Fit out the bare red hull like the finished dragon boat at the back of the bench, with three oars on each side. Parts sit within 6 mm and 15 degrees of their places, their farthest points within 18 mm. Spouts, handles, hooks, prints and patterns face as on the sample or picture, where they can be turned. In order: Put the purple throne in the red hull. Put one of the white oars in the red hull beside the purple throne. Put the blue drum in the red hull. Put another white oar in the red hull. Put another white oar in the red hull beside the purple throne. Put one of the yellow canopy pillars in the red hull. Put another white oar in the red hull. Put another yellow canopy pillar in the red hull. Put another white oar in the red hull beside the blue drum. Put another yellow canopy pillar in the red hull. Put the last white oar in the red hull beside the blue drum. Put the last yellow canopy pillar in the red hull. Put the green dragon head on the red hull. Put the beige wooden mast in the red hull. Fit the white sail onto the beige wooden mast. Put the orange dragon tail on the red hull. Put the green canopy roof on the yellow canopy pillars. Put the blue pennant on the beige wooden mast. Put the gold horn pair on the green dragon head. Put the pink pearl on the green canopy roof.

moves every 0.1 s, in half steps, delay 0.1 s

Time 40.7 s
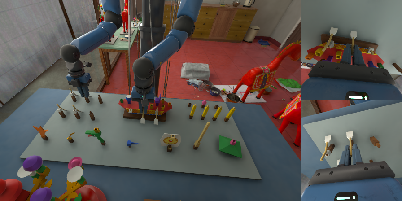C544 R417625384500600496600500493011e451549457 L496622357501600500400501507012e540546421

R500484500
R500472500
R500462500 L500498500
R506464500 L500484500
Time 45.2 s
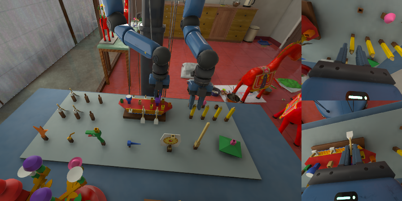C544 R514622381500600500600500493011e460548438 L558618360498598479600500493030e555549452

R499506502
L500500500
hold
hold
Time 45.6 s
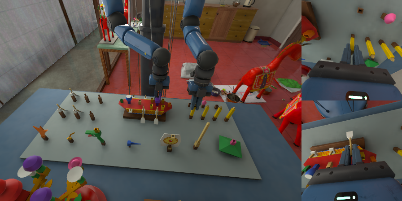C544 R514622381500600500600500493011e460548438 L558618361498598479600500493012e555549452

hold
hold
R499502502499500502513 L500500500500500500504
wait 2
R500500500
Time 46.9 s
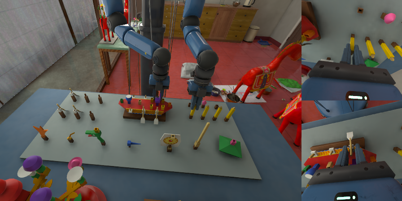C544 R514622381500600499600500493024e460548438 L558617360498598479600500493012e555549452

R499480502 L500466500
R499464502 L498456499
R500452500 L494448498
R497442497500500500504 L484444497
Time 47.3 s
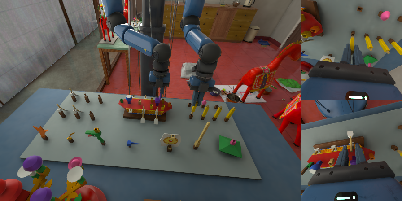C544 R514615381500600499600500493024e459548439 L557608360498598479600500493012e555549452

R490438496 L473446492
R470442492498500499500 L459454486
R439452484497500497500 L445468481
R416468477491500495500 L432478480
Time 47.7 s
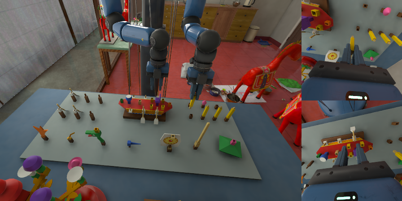C544 R507602379501600498600499493028e455549441 L549598357499598479600500493012e556549449

R405486472485500492500 L425484482
R399500470483500493500 L424486489
R397506468480500496500 L423484496
R397510468482500500500 L424486505
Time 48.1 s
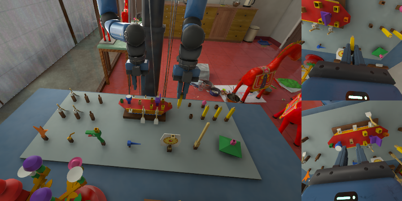C544 R485601372507599485600492494028e447549453 L532595355499598479600500493012e555549443

R396512470485502502500 L424486510
R396512470490502505500 L426488517
R395512471496500507500 L429490523
R393512473502500510500 L436496524
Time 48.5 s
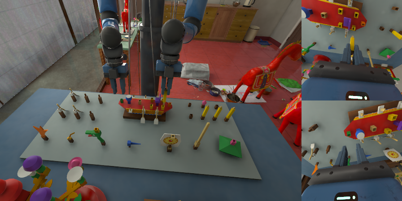C544 R462603366504598479600494494028e447549457 L516592359499598479600500493012e554549440

R394512476508500509500 L445504523
R394512476515500508500 L460516518
R395512477519500506500 L477526511
R396512475517500502500 L489526506
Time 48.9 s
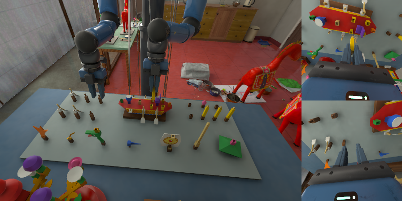C544 R439606361500599488600500494028e448549448 L506595363499598479600500493012e553549439

R396512475514500502500 L496520502
R405514478510500501500 L500512500
R421518481506500500500
R444520485
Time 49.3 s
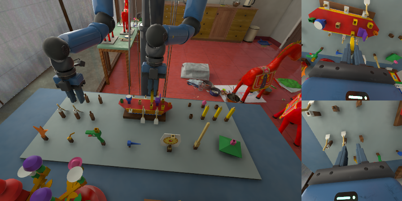C544 R419609356500600496600499494028e443548435 L506598363498598479600500493012e553549440

R470518492
R489514498
R497506500
hold
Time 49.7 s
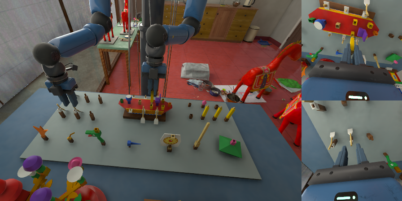C544 R415612355500600496600500494028e441548433 L506598363498598479600500493012e553549440

hold
hold
R500508500 L497502500498502499500
R501518498 L497506500
R501528498502502501500 L499508502
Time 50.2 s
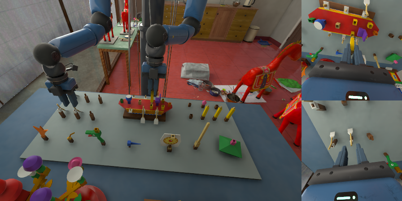C544 R415614355500600496600500494028e441547433 L506599363499598479600500492012e553549440

R498534499 L500510500
R500536500 L500514500
R500534500 L500514500
R500526500 L500514500
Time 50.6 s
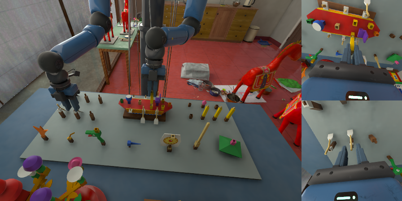C544 R415621355499600497600501493028e441547431 L506601363499598479600500492012e553549440

R500518500497500500479 L500516500
R502510501 L500516500
R500506500500500500500 L500514500
R500502500
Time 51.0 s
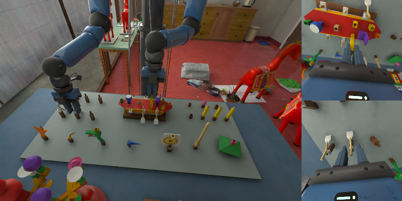C544 R415625355499600495600501493022e441547431 L506604363499598479600500492012e553549440

L500504500
hold
hold
R500500500500500500496
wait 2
R500488500 L500502500500500500513
R500476500
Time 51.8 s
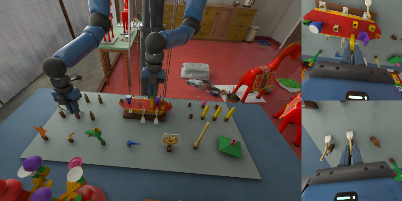C544 R415625355499600496600501493011e441547431 L506605363499598479600500492012e553549440

R500464500
R504456501 L500500500
R519458506
R538466512 L500496500
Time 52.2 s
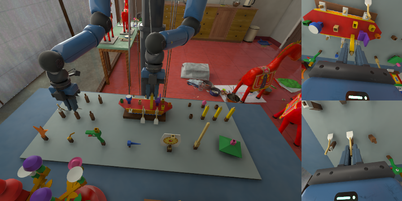C544 R416616355499600495600501493011e442548434 L506605363499598479600500492025e553549440

R562474520 L500486500
R581476526501500498500 L500472500
R590478531503500500500 L500458500
R591480530 L504450501
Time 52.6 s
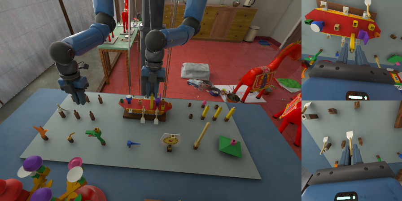C544 R430610360499600496600501493011e446549442 L506601363499598479600500492025e553549440

R591480530501500498500 L518454500
R591480530501500498500 L537466498500500500504
R591482530 L564484497
R593482531501500498500 L586500496
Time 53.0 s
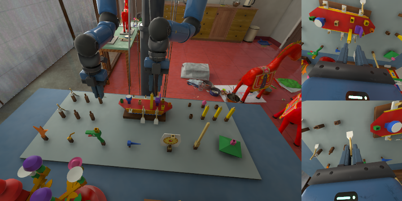C544 R450606366498600497600501493011e448549449 L511592362498598478600500492025e555549442

R594480530503500497500 L599514497
R592480528 L603520495
R591484530503500500500 L602522494
R591488530 L600524495
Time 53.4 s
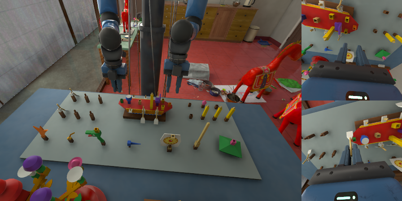C544 R471602373499600498600501493011e448549450 L533595362498598479600500492029e557549450

R592498528 L600524495501502498500
R590510528503500497500 L600524495
R578526523 L600524495
R565542517501500498500 L597526495
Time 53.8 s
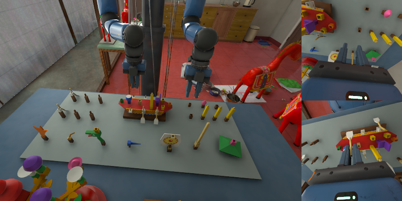C544 R490602380499600500600501493011e450549448 L555600361498598479600501491029e555549452

R543552511 L582528495
R522554506 L566526494
R509540502 L538524496
R502524501 L515520498
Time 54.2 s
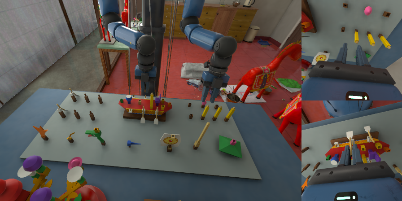C544 R498613382499600500600501493011e451549446 L572606360498598479600501491029e554549449

R499512502 L504510501
L502502501
hold
hold
